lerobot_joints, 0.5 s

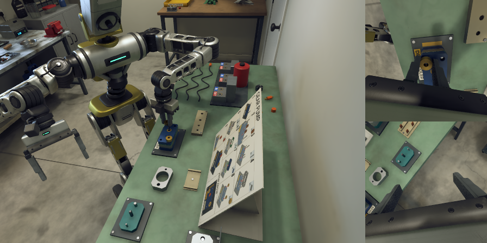R joints 54 78 -32 118 -103 91 37, 438 -371 1064, 47 -2 -88, -6 -100 0, 110. L joints 90 26 -96 114 -92 85 -164, 354 47 926, 0 0 -100, 96 30 0, 25. Torso joints 408. Base. Camera 994 -357 1558, -61 46 -65, 65 76 -6
{"right_j1.pos": 54.3, "right_j2.pos": 77.7, "right_j3.pos": -32.2, "right_j4.pos": 118.1, "right_j5.pos": -103.4, "right_j6.pos": 91.3, "right_j7.pos": 37.0, "right_grip.pos": 100, "left_j1.pos": 90.3, "left_j2.pos": 25.8, "left_j3.pos": -95.7, "left_j4.pos": 114.2, "left_j5.pos": -91.9, "left_j6.pos": 84.8, "left_j7.pos": -164.4, "left_grip.pos": 22, "t1.pos": 408.1, "forward.pos": 0.0, "left.pos": 0.0, "turn_left.pos": 0.0}

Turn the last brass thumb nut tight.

{"right_j1.pos": 54.3, "right_j2.pos": 77.7, "right_j3.pos": -32.2, "right_j4.pos": 118.1, "right_j5.pos": -103.4, "right_j6.pos": 91.3, "right_j7.pos": 37.0, "right_grip.pos": 100, "left_j1.pos": 90.3, "left_j2.pos": 25.8, "left_j3.pos": -95.6, "left_j4.pos": 114.1, "left_j5.pos": -91.9, "left_j6.pos": 84.9, "left_j7.pos": -162.5, "left_grip.pos": 36, "t1.pos": 408.1, "forward.pos": 0.0, "left.pos": 0.0, "turn_left.pos": 0.0}
